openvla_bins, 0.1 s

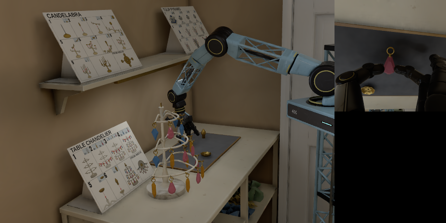R 109 170 2216, 20 95 25, 43 -31 85, 22, tips 0 -26 157, 30 107 170, 0 19 160, -30 110 169. Base. Camera 788, -5 -97 -26

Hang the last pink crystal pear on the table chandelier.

131 123 109 131 120 132 12 128 128 128 128 126 129 128 127 128 128 127 129 128 128 128
